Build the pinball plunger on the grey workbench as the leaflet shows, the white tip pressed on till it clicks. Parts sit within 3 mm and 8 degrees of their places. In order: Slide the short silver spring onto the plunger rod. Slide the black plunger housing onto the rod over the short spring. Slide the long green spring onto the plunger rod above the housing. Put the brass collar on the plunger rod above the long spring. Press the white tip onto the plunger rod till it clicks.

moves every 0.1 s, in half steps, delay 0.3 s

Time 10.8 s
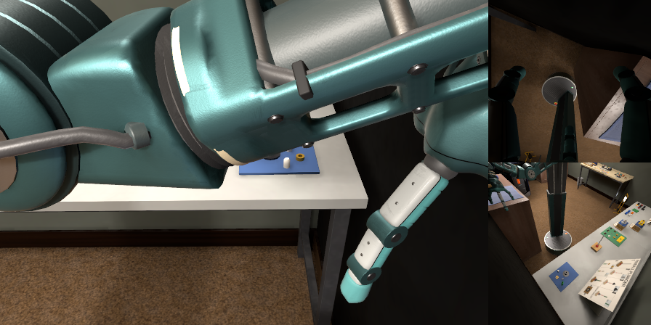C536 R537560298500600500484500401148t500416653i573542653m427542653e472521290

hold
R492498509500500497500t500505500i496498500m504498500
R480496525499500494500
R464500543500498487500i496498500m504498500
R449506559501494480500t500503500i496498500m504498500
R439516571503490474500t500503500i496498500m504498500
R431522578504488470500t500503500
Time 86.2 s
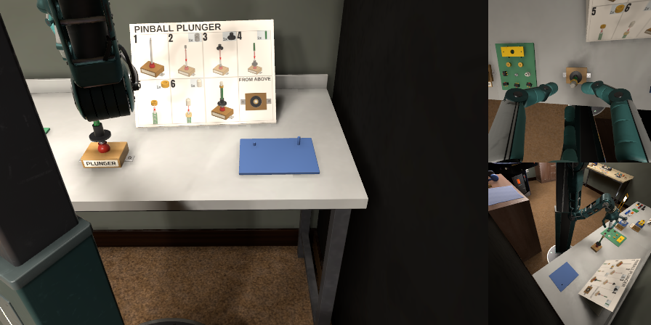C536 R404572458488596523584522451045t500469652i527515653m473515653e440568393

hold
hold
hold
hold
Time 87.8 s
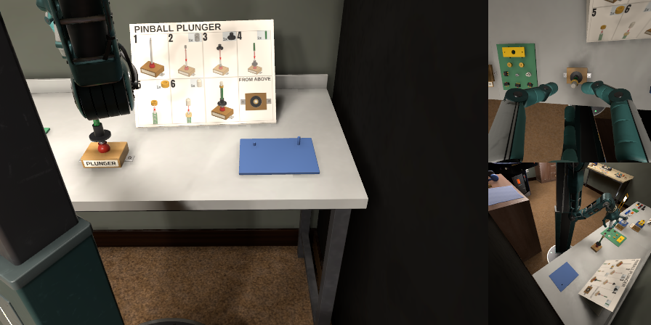C536 R404572458488597523584522451045t500469652i527515653m473515653e440568393

done
